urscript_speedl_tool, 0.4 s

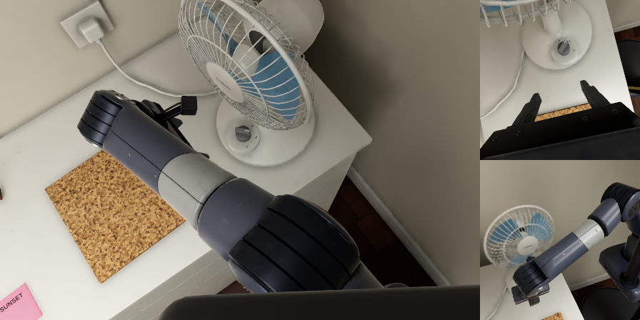R -159 721 304, 30 92 23, 60 1 -80, 80. Camera 821, -8 94 34, 100 8 0

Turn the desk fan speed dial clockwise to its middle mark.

speedl(in_tool([-0.006, -0.006, -0.009, -0.01, -0.05, 0.00]), a=5)
rq_move(69)
